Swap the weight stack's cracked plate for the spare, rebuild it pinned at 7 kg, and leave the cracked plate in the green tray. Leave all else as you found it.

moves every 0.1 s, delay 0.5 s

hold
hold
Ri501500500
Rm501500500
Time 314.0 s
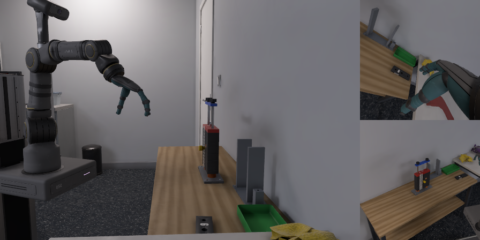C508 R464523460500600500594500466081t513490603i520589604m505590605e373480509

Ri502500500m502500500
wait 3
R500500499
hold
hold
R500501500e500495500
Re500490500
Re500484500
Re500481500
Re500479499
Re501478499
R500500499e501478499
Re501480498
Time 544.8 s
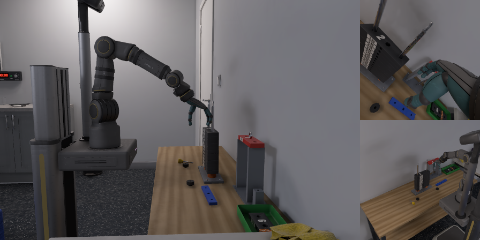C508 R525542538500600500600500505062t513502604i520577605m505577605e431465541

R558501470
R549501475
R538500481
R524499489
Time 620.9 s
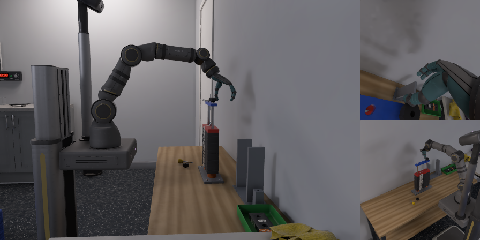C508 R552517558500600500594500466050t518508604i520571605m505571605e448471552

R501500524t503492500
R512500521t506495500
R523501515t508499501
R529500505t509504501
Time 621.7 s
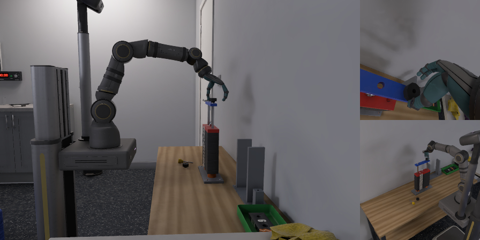C508 R543517562500600499594500466058t508500604i520571605m505571605e443468553

R472500491t496502500
R473500505t496498500
R480500516t496494500
R489500523t499492500
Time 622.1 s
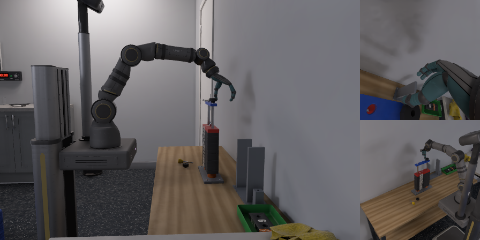C508 R552517557500600500594500466050t518508604i520571605m505571605e448471552

R501500523t502491500
R512500522t506493501
R523500515t509498501
R530500506t511503501
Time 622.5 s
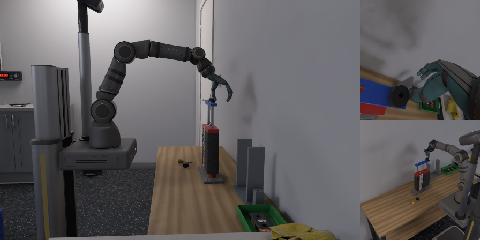C508 R544517555500600500594500466043t511515604i520571605m505571605e440467551

R529501489t509509501
R520501474t503510501
R500500471t499510500
R482500477t497507500
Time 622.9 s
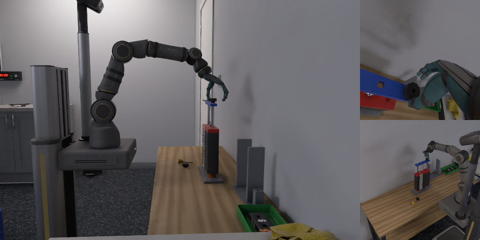C508 R543517562500600499594500466058t506500604i520571605m505571605e443468553

R473499492t496502500
R473500504t495497500
R480500516t496492500
R489501523t499490500
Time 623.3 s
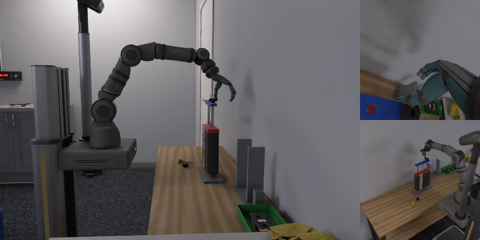C508 R552517558500600500594500466051t519507605i520571605m505571605e448471552

R501501524t502490500
R512500522t506493500
R523500515t508498501
R529500505t509503501
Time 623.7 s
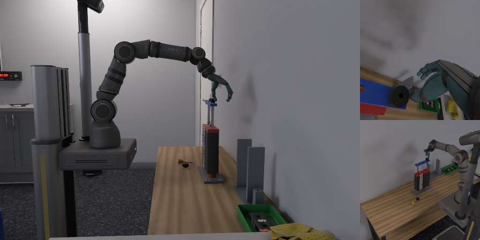C508 R544517555500600500594500466043t512516604i520571605m505571605e440467551

R529501488t507508501
R520501474t502510500
R500500471t499511500
R482500477t495508500
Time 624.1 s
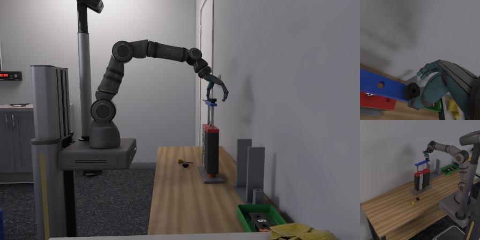C508 R544517562500600500594500466059t510499604i520571605m505571605e443468552

R472499491t495504500
R473500505t495499500
R481500516t496495500
R487501522t499492500
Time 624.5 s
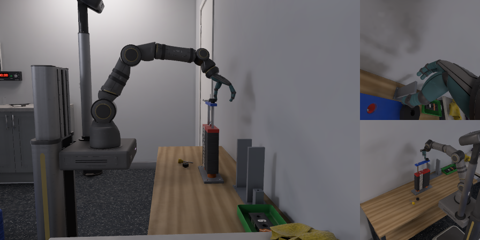C508 R552518558500600500594500465052t520506604i520571605m505571605e448471552

R489500520t502491501
R487500516t506492501
R490500510t507495501
R494500503t503499500
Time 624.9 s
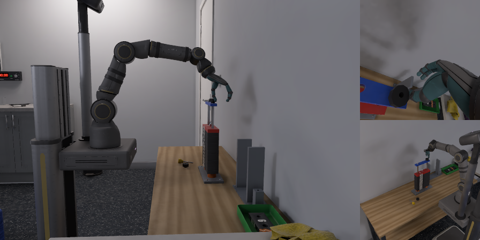C508 R544517555500600500594500466042t512517604i520571605m505571605e440467551

Rt501501500
Rt500502500
hold
R502500499
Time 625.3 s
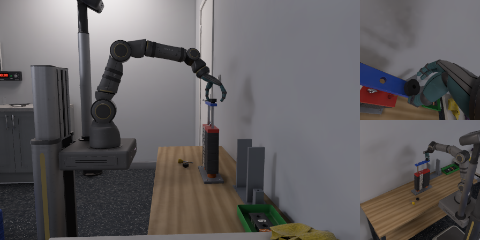C508 R539518561500600500594500466051t511507604i520571605m505571605e436466551

R508500494
R514500490
R517500496
R516501506
R513500514t500504500
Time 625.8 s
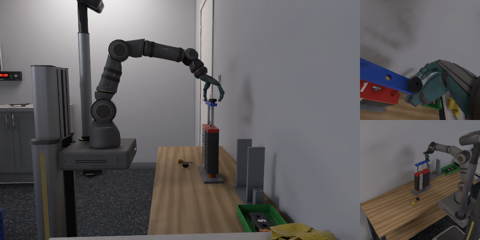C508 R538518561500600500594500466051t513507605i520571605m505571605e436466551

R507500517t502508500
R486500512t503510500
R465500504t502509500
R461499493t501503500
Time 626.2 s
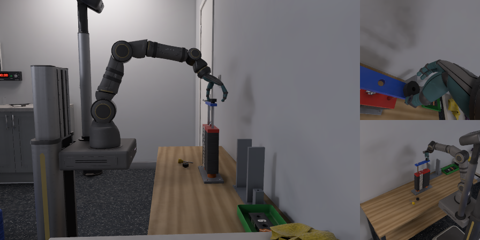C508 R543518561500600500594500466057t510501604i520571605m505571605e440468552

R472499484t500499500
R486500479m500497500
R495500478i499494500m500494500
R515500487i499491500m500497500
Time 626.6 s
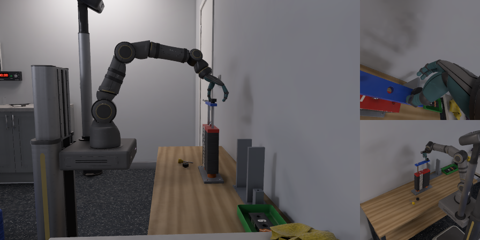C508 R539518565500600500594500466049t513509604i520571605m505571605e438467552

R534500497i499491500m500499500
R538501508i500497500
R529501514i500501500
R516500518
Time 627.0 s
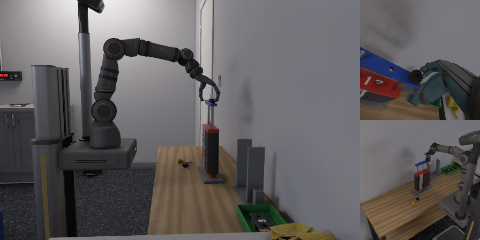C508 R532518559500600500594500466052t513509604i521576605m505571605e430465550

R507500519t505506501
R487500513t505509501
R465500503t504508500
R461499493t501503500
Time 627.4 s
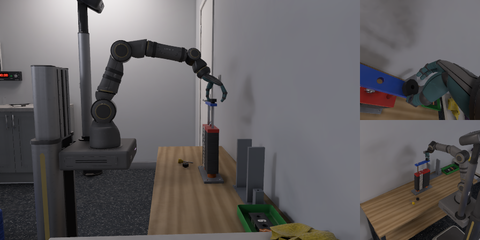C508 R543518561499600499594501466056t508501604i520569605m506570605e440468552

R471499484t499499500
R486500478
R495500477m499493499
R515500485i498491501
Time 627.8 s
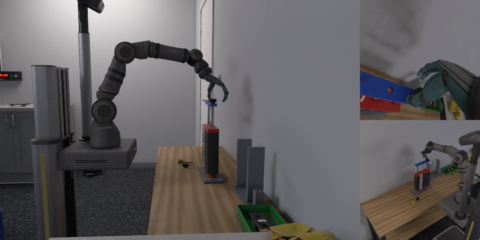C508 R540518565500600499594500466049t514509605i520570605m506570605e438467552

R534500497i498491501m500499500
R537501508i499497500m500501500
R528501515i500501500
R516500518
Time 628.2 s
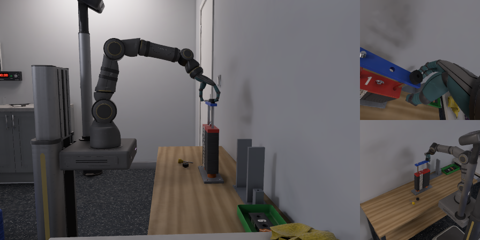C508 R533518559500600500594499466053t513508605i521577605m505571605e430465550

R507500519t506507501
R487499514t510510501
R466499506t510512501
R461499493t502504500
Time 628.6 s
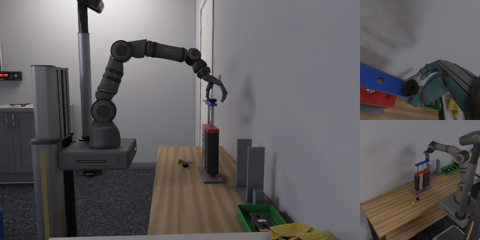C508 R542518560499600499594501466055t508502604i520569605m505570605e440467552

R471499484t499499500
R486500478t498498500
R495501474m498491500
R514500484i497491500m499494500
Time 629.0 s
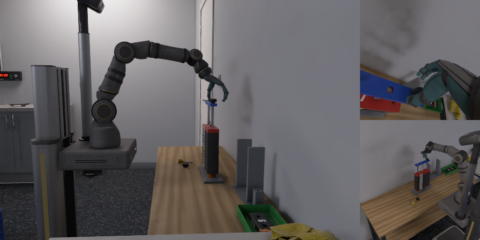C508 R537518565500600500594500466048t515510605i520570606m505571605e438467552

R533500496i497490500m500498500
R538500508i499498500m500501500
R529501514i500501500
R516500518i501502500
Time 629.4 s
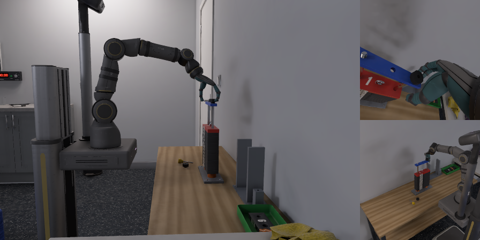C508 R533518559500600500594500466053t513509605i522577605m505572605e430465550

R507500519
R486500515t509510501
R467500506t511512501
R461499493t503504500
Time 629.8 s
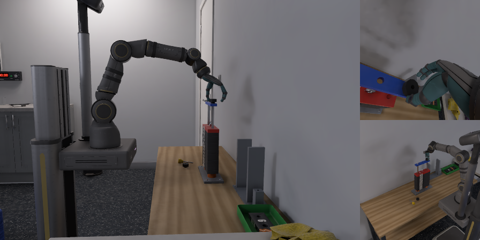C508 R542518560499600499594501466055t508502604i519569605m505570605e440468552

R473499485t499500500
R497500486t498498500
R512500488i498496500m498492500
R515499495i497494500m499494500
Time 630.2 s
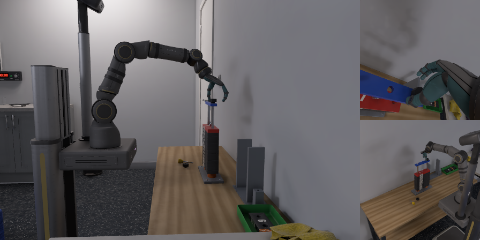C508 R540518565500600499594500466049t514509605i520570605m505571605e438467553

R511500499i499497500m500498500
Rm500501500
R501500499i500501500m500501500
hold
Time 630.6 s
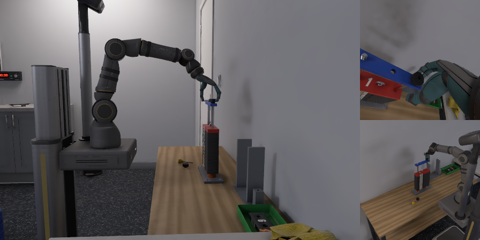C508 R535518561500600500594500466051t513509605i521573605m505572605e433465551

Rt500503500i500497500m500497500
Rt500508500i500491500m500491500
Rt500512500i500488500m500488500
Rt500511500i500488500m500488500
Rt500511500i500488500m500488500
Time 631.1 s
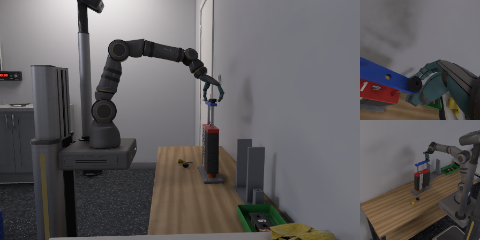C508 R538518561500600500594500466049t513508605i520570605m505570605e436466551

Rt500510500i500501500m500495500
Rt500505499i499497499m500498499
Rt501515495i499491497m500494496
Rt502521492i498486496m500489494
Rt502517494i499488497m500491496
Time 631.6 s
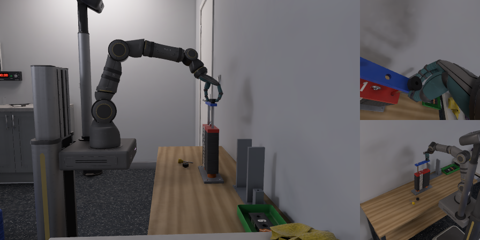C508 R538518561500600500594500466027t513519605i520560606m505558606e436466551

Ri499489497
hold
hold
hold
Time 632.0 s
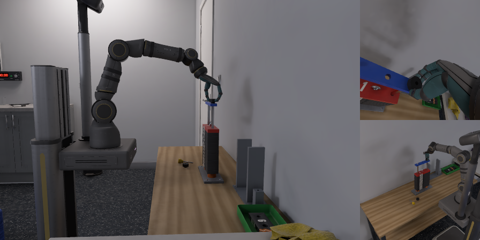C508 R538518561500600500594500466024t513521604i520559605m505556605e436466551

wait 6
R500499500500511500500t503518495i498489497
R500499500500522500500t503521493i498488496m499491496
R500499500500531500500t503522493i498487496m499490496
R499499500500533500500t505524491i498486496m499488495
R499499499500533500500t507524491
R499499499500532500500t509524491
R500499499500499500500t510524492
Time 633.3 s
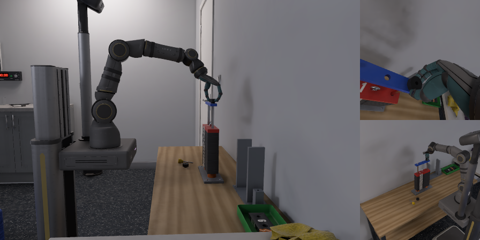C508 R538518561500600500590500456024t511521604i520558605m505556605e437466552

hold
R499499499t512525491
hold
hold
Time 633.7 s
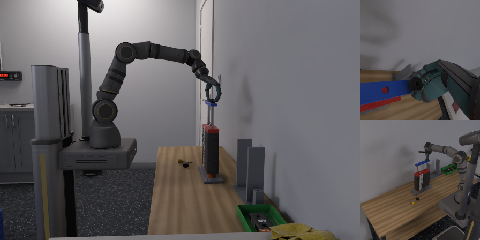C508 R538518561500600500566500425023t508522603i521558605m505557605e443469556

Rt508523492i497487496m500490496
Rt504510498i499494499m500495499
Rt500499500i501500500m500501500
Rt500499500i500501500
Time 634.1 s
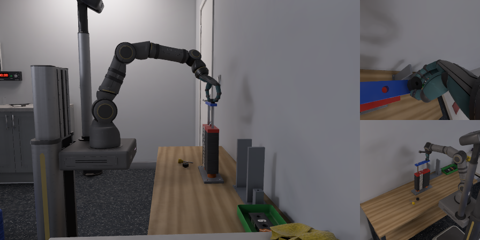C508 R538518561500600500574500433023t511521604i521558605m505556605e441468555

Rt500499500i500502500m500501500
Rt501498500i499502500m500502500
Rt501496500i500503500m500503500
Rt502491500i499509500m500510500
hold
Ri499504500
Rm501502500
Rt501499500
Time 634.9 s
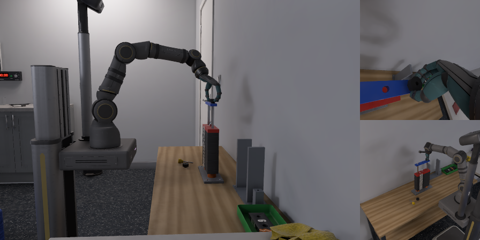C508 R538518561500600500574500432029t510518604i521561605m505559605e441468555

hold
hold
R500489499
R499480500500499500500
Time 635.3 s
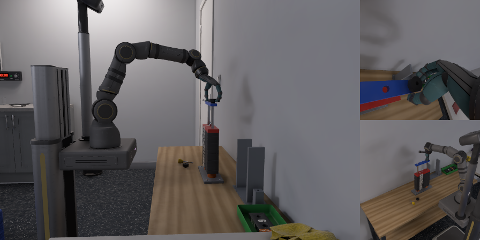C508 R538518561500600500574500432046t513510604i520568606m506568605e441468555

R495477500500497500500
R489483500500493500500
R482490499500488500500
R475495498500483500500
R470499498500480500500
R468501498500478500500
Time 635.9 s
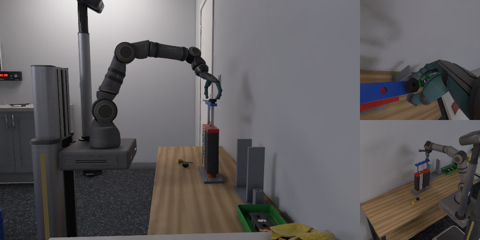C508 R537513562500600500574500433046t513510604i520568606m506568605e440468555

R469505500501478500500
R472510503501480500500
R477522510500482501500
R481534517500485501500
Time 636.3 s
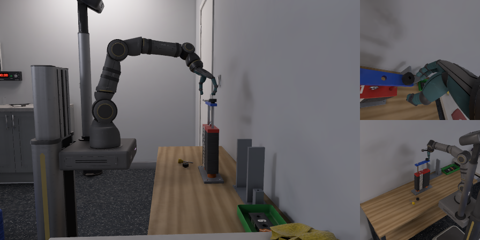C508 R529510561500600500585500448046t513510604i520568606m506568605e430465551

R487546525500488501500
R491554529500491500500
R494558531500493500500
R494559532500493500500
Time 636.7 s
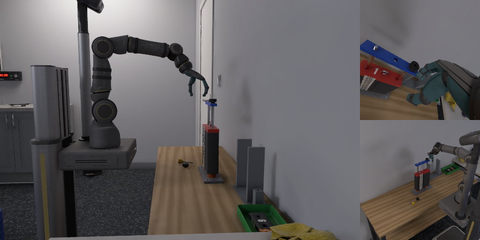C508 R519514563501600500596499470046t513510604i520568606m506568605e418464547

R494559533501493501500
R494559533501493500500
R495559532501492500500
R494559532500491500500
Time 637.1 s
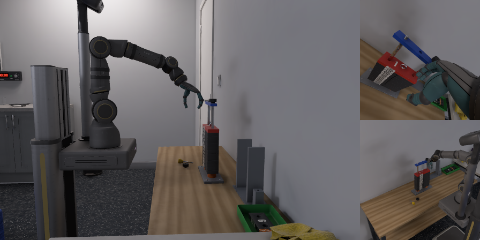C508 R515531572500600499599500483046t513510604i520568606m506568605e418464547

R494560532501490500500
R494559533501489500500
R494559532501489500500
R494558532500489500500
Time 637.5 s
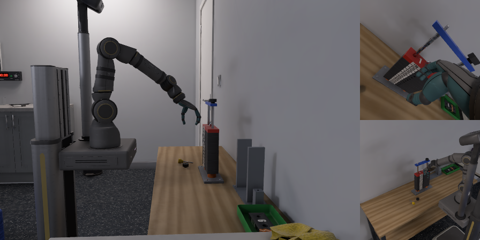C508 R513552584500600500600500491046t513510604i520568606m506568605e428464552

R495557532500489500500
R495554530501490500500
R496544525501492500500
R497532518501494499500
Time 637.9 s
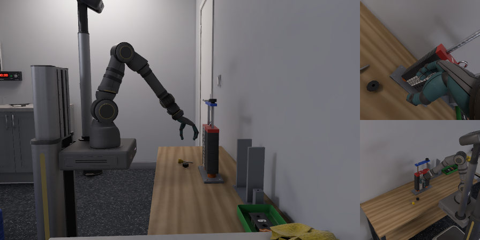C508 R511576597500600500600500506046t513510604i520568606m506568605e441469561

R498517511501496499500
R500507505
hold
hold
